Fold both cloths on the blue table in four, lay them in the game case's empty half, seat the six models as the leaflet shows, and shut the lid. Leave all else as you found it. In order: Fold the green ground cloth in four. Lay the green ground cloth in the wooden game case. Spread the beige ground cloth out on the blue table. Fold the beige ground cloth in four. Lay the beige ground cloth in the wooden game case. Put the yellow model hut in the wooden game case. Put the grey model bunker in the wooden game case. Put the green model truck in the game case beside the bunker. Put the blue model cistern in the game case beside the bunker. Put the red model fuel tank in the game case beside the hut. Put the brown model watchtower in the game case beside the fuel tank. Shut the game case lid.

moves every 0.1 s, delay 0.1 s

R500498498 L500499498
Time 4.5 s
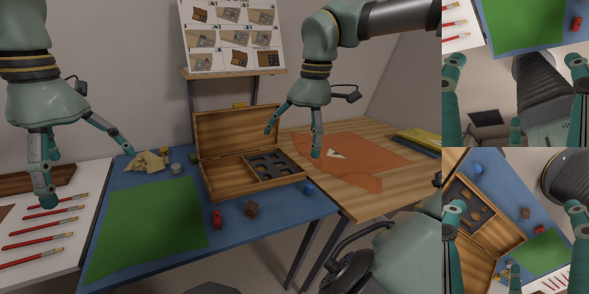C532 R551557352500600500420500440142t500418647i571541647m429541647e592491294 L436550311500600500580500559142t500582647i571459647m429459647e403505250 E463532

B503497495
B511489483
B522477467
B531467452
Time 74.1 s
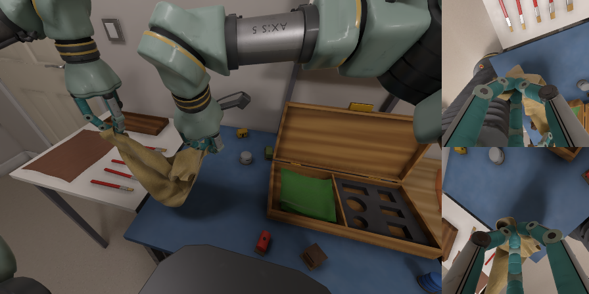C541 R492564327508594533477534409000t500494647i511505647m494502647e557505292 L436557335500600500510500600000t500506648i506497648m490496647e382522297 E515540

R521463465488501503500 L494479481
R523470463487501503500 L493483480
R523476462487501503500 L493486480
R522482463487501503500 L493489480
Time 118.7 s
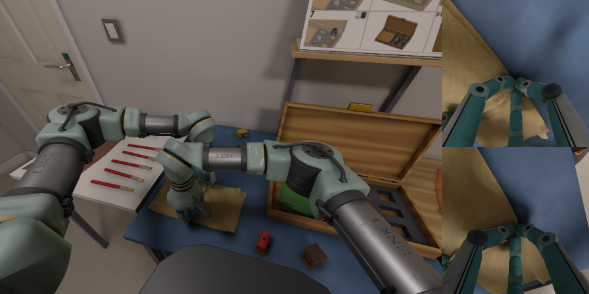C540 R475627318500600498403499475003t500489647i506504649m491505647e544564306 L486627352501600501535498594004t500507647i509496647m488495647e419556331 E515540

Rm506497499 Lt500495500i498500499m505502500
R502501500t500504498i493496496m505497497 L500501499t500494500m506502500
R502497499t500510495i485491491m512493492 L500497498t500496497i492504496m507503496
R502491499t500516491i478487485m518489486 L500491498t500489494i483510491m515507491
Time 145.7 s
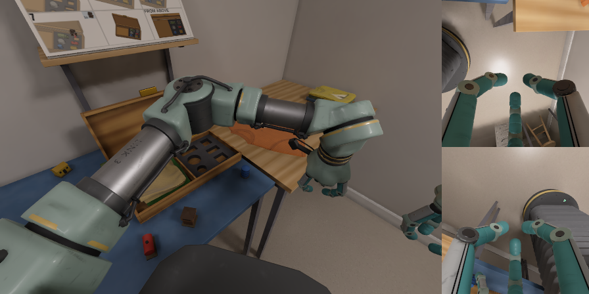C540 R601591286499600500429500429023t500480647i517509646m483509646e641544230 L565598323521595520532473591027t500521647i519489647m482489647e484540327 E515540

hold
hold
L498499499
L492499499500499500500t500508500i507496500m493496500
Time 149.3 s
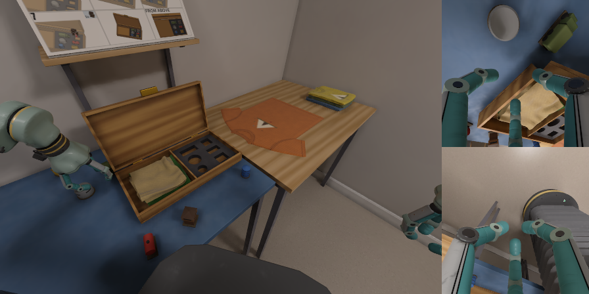C540 R602591286500600500429500429023t500480647i517509646m483509646e643545230 L398609341510598519457487589056t500536647i531482647m469482647e359555267 E515540

L432503530498490501500
L432503530498490501500
L432503530498489501500
L432503530498489501500
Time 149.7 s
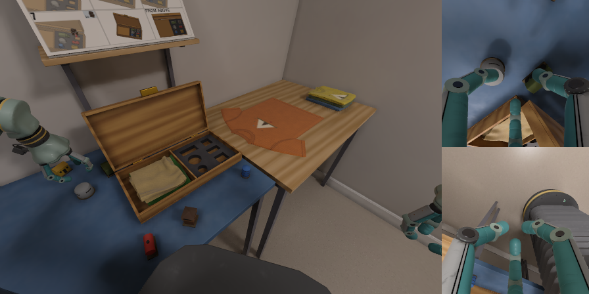C540 R602591286500600500429500429023t500480647i517509646m483509646e643545230 L376610350508598517447490584056t500536647i531482647m469482647e360555270 E515540

L433503530498490501500
Re499500501 L437503528498491501500e517497541
L443502525499492501500e520496544
L455500520499493501500e521495540
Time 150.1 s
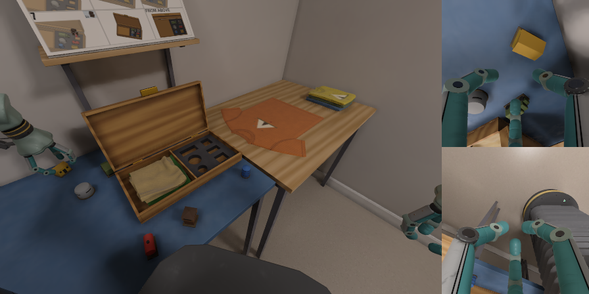C540 R602591286500600500429500429023t500480647i517509646m483509646e643545230 L355612360507599515439492579056t500536647i531482647m469482647e364555280 E515540

L468498514
L482498507500497501500
hold
hold
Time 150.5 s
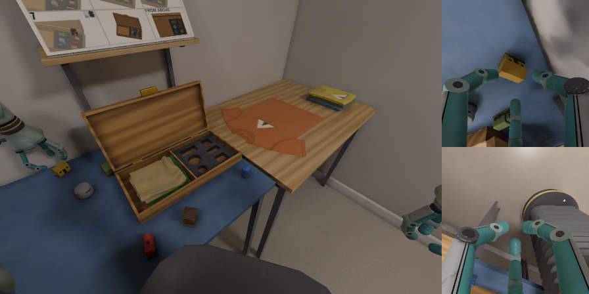C541 R602591286500600500429500429023t500480647i517509646m483509646e643545229 L345613364506599515435493575056t500536647i531482647m469482647e369554290 E515540

hold
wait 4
L502497499
hold
hold
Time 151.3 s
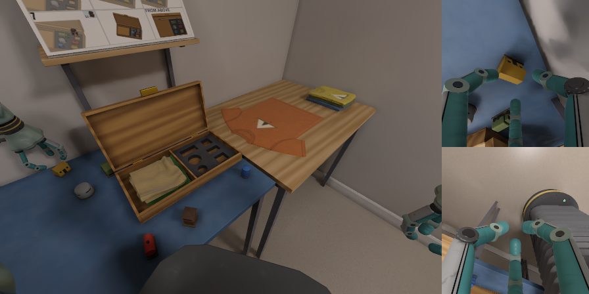C540 R602591286500600500429500429023t500480647i517509646m483509646e643545230 L344612365505599515435492575056t500536647i531482647m469482647e370554291 E515540

hold
L501498499
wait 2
L501500498
L501502497
L501506496
L501510496
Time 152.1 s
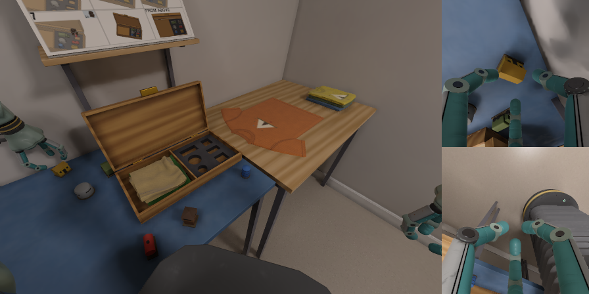C540 R601591286500600500429500429023t500480647i517509646m483509646e643545230 L345613365505599515434492575056t500536647i531482647m469482647e369554291 E515540

L501515496
L501518497
L501518497
L501516498t500495500i496503500m505502500
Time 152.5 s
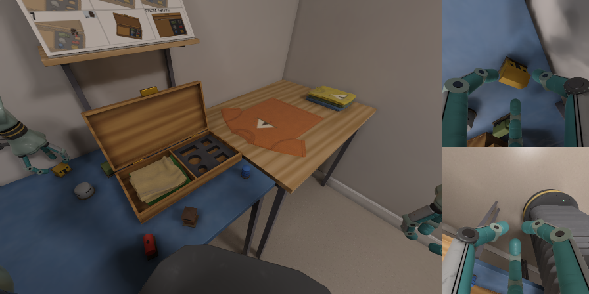C540 R601591286500600500429500429023t500480647i517509646m483509646e643545230 L345617364505599515434492575056t500536647i531482647m469482647e369555290 E515540

L501512498t500487500i489507500m511506500
L501508499t500487500i489507500m511506500
L501504499t500487499i488507499m511507499
Lt500498498i498501498m503502498
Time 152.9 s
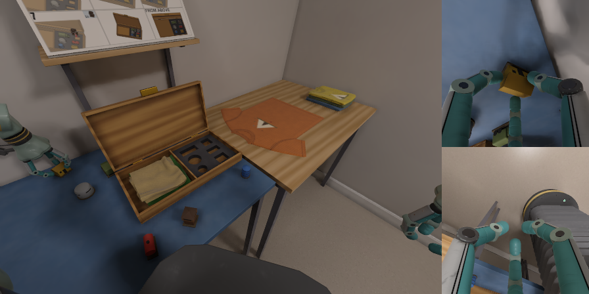C540 R602591286500600500429500429023t500480647i517509646m483509646e643545230 L345622364505599515434492575039t500527647i523487647m476486647e369557290 E515540

Lt500494497i495503497m507505496
Lt500491496i491505495m511508494
Lt500490496
hold
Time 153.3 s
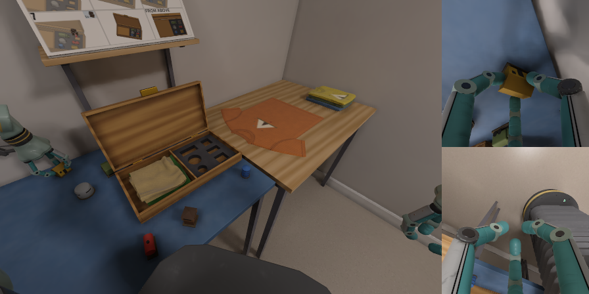C540 R601591286500600500429500429023t500480647i517509646m483509646e643545230 L345623364505599515434492575036t500527647i521488646m477486646e369557290 E515540

hold
Lt500491497
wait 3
L501495499
L502490498
L506479496m510509495
L513469493500501500500t500494498i495502498m507507497
L525463488500503500500
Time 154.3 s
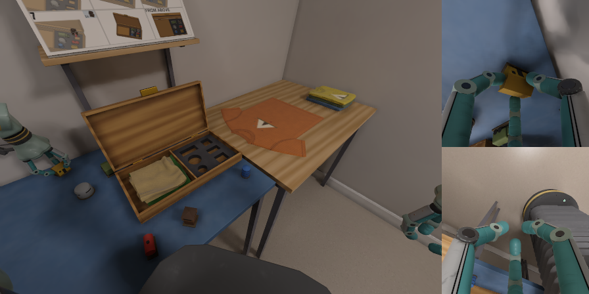C541 R602591286500600500429500429023t500480647i517509646m483509646e643545229 L346620363505599515434492575036t500526646i521488646m477486646e368555288 E515540

L538462482500505500500t500493498i494503498m507507497
L550470477500506500500t500492497i493504497m509508496
L559478473500506500500t500491497i492504497m510509496
L565487470500506500500i492505496m510509495
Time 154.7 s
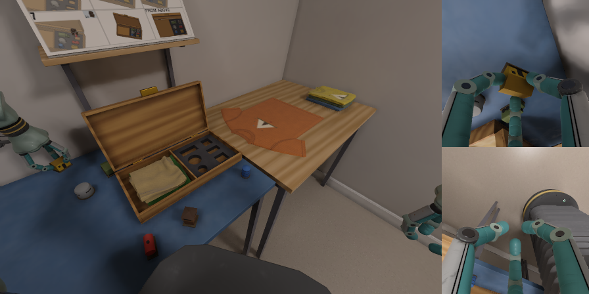C540 R602591286500600500429500429023t500480647i517509646m483509646e643545230 L355610359506599515438492578036t500527647i521488646m476486646e364554281 E515540

L569493468500507500500t500490497
L571497467500507500500m511509495
L572498467500507500500i493504497
L572499468499507499500
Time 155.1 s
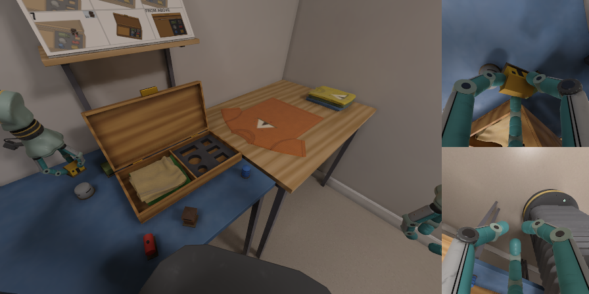C540 R602591286500600500429500429023t500480647i517509646m483509646e643545230 L376607350506599515443491582036t500527647i521488646m476487646e361555272 E515540

L571499469499507499500
L571499475499507499500
L571499483500507499500
L570499496500508499500
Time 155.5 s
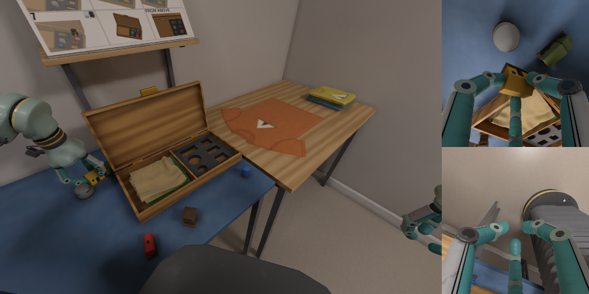C540 R601591286500600500429500429023t500480647i517509646m483509646e643545230 L398607341507599514449491586036t500527647i521488646m476487646e360555271 E515540

Re499500501 L570499509500508499500e521493551
L570498520500507499500
L569498527500507500500
L569498530500507500500t500492497i498502499m508507496
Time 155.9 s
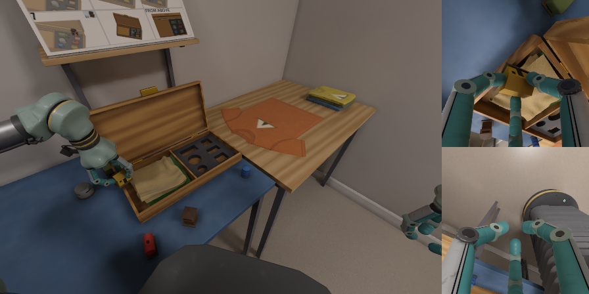C540 R601591286500600500429500429023t500480647i517509646m483509646e642544230 L421607342509599513457492590036t500527647i521488646m476487646e366553285 E515540

L569498532500507500500
L570498532500507500500
L570498532500507499500m508507497
L570498532500507499500
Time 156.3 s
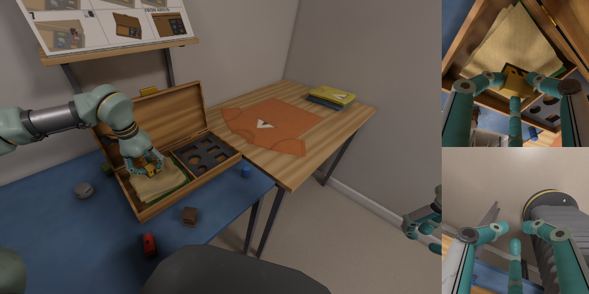C540 R601591286500600500429500429023t500480647i517509646m483509646e642544230 L442607352509599512463492593036t500527647i522488646m476486646e379550305 E515540

L569499532501507499500
L569498532501507500500
L569499531501507500500
L569498531501507500500
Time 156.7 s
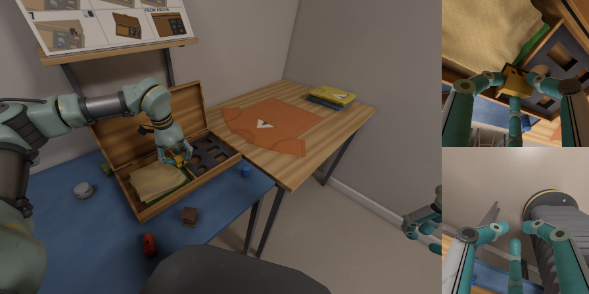C541 R601591286500600500429500429023t500480647i517509646m483509646e642544229 L464607363510599511471492595036t500526647i522488646m476486647e397549320 E515540

L568498531501507500500t500492497i496503499m509509496
L564500530501506500500t500491496i494504498m510509495
L558503527500505500500t500490496i493504498m511510495
L545508521500504499500
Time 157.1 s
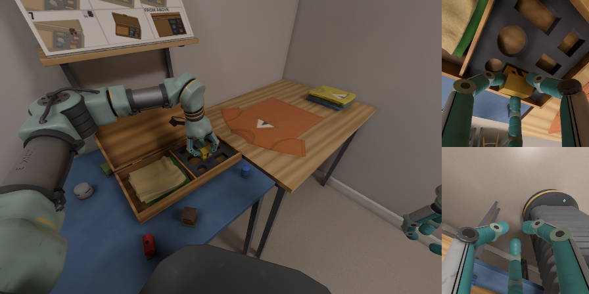C541 R601591285500600500429500429023t500480647i517509646m483509646e642544229 L486607373511599510478492597036t500526647i522488646m477486646e419549331 E515540

L532512514501503499500
L517513508501502499500
L507511503t500492497i498502499m508508496
L501507501
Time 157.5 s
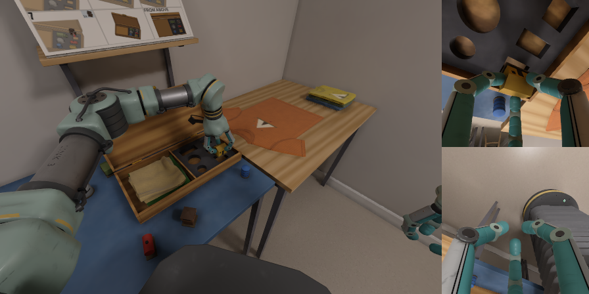C541 R601591285500600500429500429023t500480647i517509646m483509646e642544229 L498611378512599510482492598036t500526646i521488646m477486646e432551334 E515540

hold
Li497502499
hold
hold
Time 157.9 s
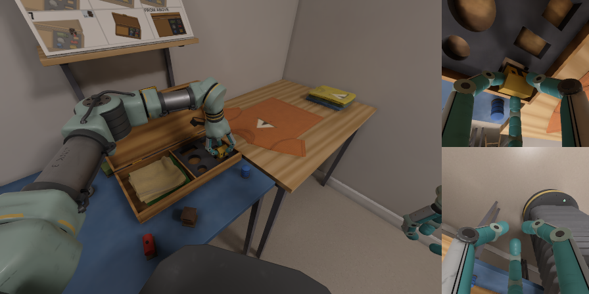C541 R601591285500600500429500429023t500480647i517509646m483509646e642544229 L499613379512599510482492598036t500526646i522488646m477486646e433552334 E515540

hold
hold
L498499499
L497499499
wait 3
L498498499
L498497498501500499500
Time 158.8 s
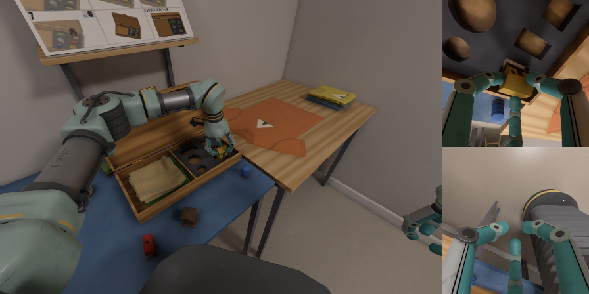C541 R601591285500600500429500429023t500480647i517509646m483509646e642544229 L499613379512599510482492598036t500526646i522488646m477486646e432552334 E515540

L498498498502500498500
L497499498
L497503499502500498500
L498507499502500498500
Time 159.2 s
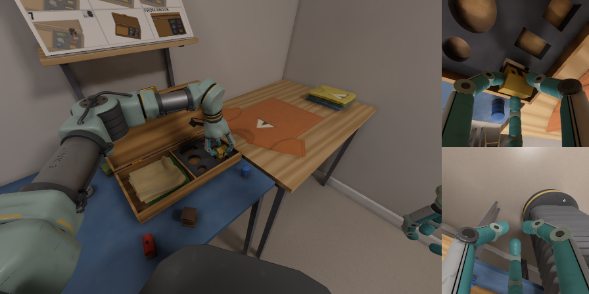C541 R601591285500600500429500429023t500480647i517509646m483509646e642544229 L498613379513598511482491598036t500526646i522488646m477486646e431553334 E515540

L499510499
L499511499t500494498i497501499m506507497
L499510499t500498499i499500500m502502499
L499507499t500501500i501500500m499500500
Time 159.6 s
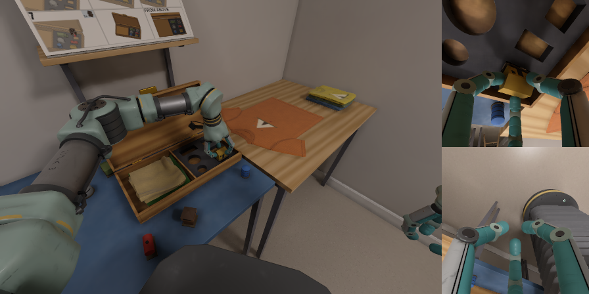C541 R601591285500600500429500429023t500480647i517509646m483509646e642544229 L498616379515598513482490598037t500526646i522488646m477486646e429555334 E515540

L498504499t500502500i502499500m498499500
Lt500503500i503498500m497499500
Lt500503500i503498500m498499500
L499499499i504498500
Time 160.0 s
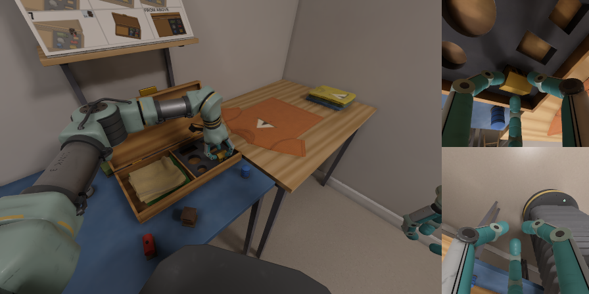C541 R601591285500600500429500429023t500480647i517509646m483509646e642544229 L498618379515598513482490598042t500529646i524486646m474485647e429556334 E515540

hold
hold
L499494499
L498490499500499500500t500504500i503498500m496498500
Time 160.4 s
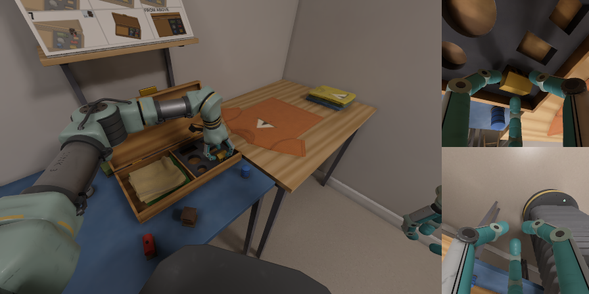C541 R601591285500600500429500429023t500480647i517509646m483509646e642544229 L498618379515598513482490598046t500531647i527485647m473484647e429556334 E515540

L494483497t500508500i506496500m493496500
L488479493499497500500t500507500m494497500
L476479487499495500500
L464483481498492500500
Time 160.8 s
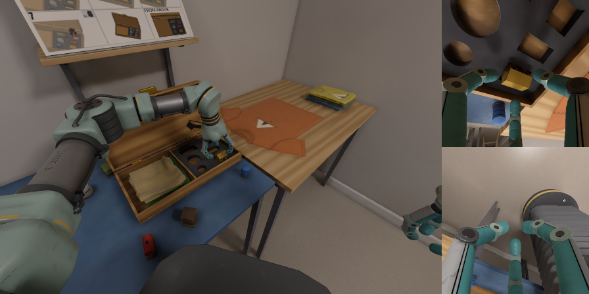C541 R601591285500600500429500429023t500480647i517509646m483509646e642544229 L495613377514598513479490597060t500538647i533481647m467481647e426553333 E515540

L451489476498490501500e456491486
L442495472497488501500e447494480
L436499468497487501500
L434501467496487501500
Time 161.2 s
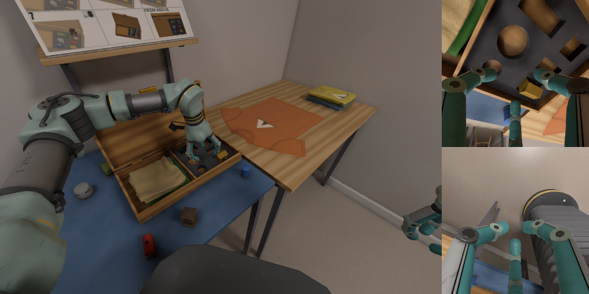C541 R601591285500600500429500429023t500480647i517509646m483509646e642544229 L481610371512598513469492595061t500539647i533481647m467481647e415551329 E515540

L434501467496487501500
L434501467496487501500
L434501466497486501500
L434501466497486501500
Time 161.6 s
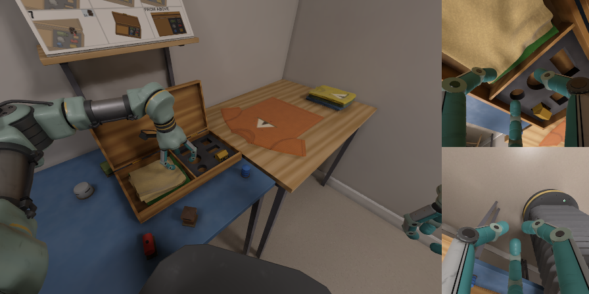C541 R601591286500600500429500429023t500480647i517509646m483509646e642544229 L460610360510599510456495590061t500539647i533481647m467481647e396551319 E515540

L434501467497486502500
L434501467496486502500
L435501467496486502500
L435501467496486501500
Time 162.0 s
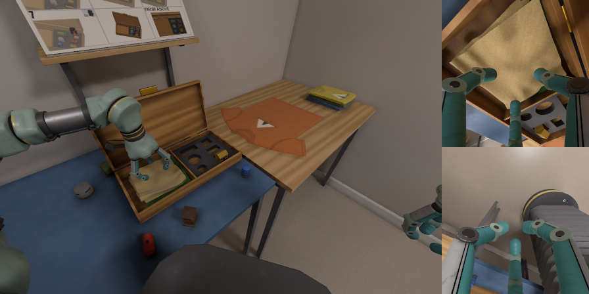C540 R601591286500600500429500429023t500480647i517509646m483509646e642544229 L439611350507599509443497582061t500539647i533481647m467481647e380552306 E515540

L435501467497487501500
L434501468497487501500
L434501473497487502500
L433500480496486502500
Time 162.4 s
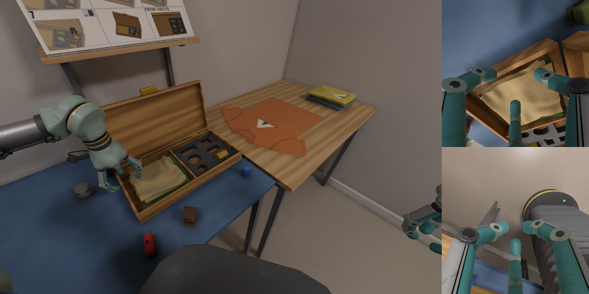C540 R601591286500600500429500429023t500480647i517509646m483509646e642544230 L418612340505600506431499573061t500539647i533481647m467481647e368553288 E515540

L432501491496486502500
L431501499496486502500
L435501505497488502500
L441500508498489502500
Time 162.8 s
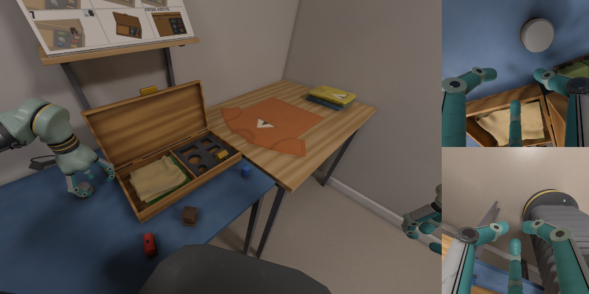C540 R601591286500600500429500429023t500480647i517509646m483509646e642544230 L397612338502600502421501561061t500539647i533481647m467481647e362555275 E515540

L453499508498491502500
L466499505499493502500
L480499503
hold
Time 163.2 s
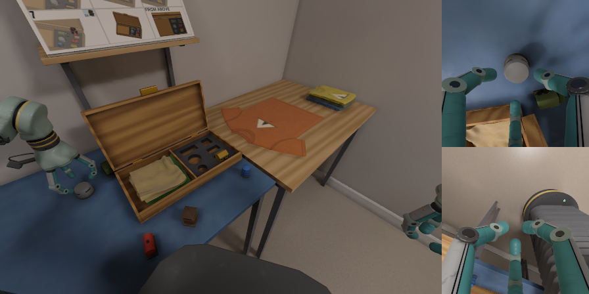C540 R602591286500600500429500429023t500480647i517509646m483509646e643544230 L382613340501600500415500553061t500539647i533481647m467481647e361555273 E515540

hold
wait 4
L502498499
hold
L502498499
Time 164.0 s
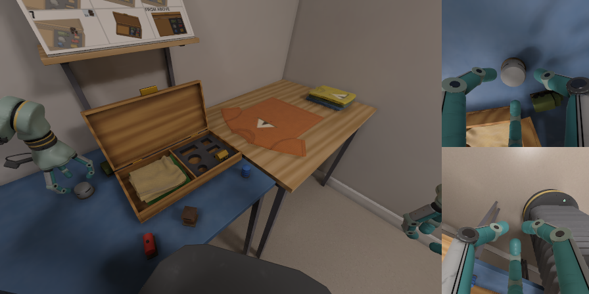C540 R601591286500600500429500429023t500480647i517509646m483509646e643544230 L381613341500600501415500553061t500539647i533481647m467481647e361555272 E515540

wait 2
L502501499
L502504498
L503510498
L502515497
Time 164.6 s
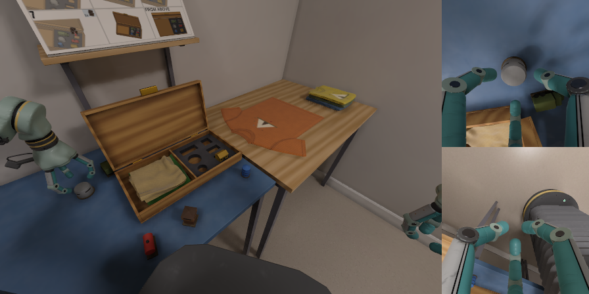C540 R601591286500600500429500429023t500480647i517509646m483509646e642544230 L381613341500600501415500553061t500539647i533481647m467481647e361555273 E515540

L502519497
L501520498t500496500i496502500m504502500
L501516499500500500500t500488500i490506500m511506500
L501512499t500488500i490506500
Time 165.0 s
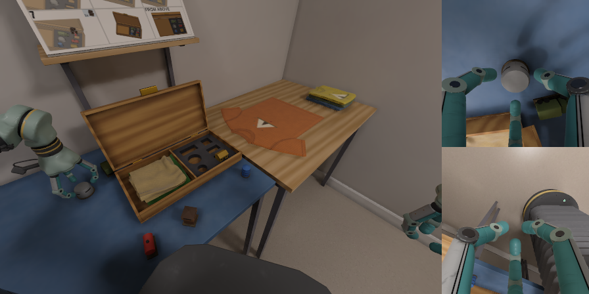C540 R601591286500600500429500429023t500480647i517509646m483509646e642544230 L382620340500600500415500553057t500537647i532481647m468482647e361556273 E515540

Lt500488500i490506500m511506500
Lt500499499i499501499m502501499
Lt500496498i494503497m505503497
Lt500492496i490506495m510506495
